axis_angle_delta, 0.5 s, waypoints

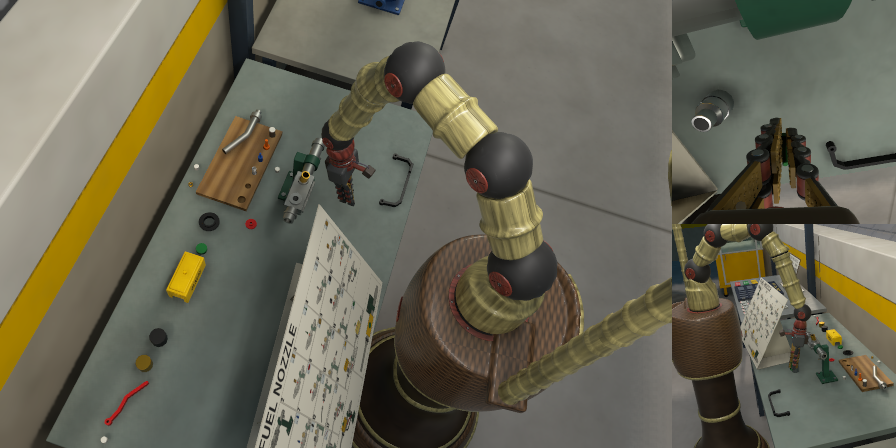R 397 -327 93, -22 4 -98, -24 -97 1, 4. Base. Camera 374 526 1556, 2 -46 -89, -97 -23 9

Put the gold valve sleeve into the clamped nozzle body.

position: -1.3 -0.8 -6.8; rotation: -0.59 -0.74 -0.33 1.3; gripper: 0.0
base: 0.0 0.0 0.0
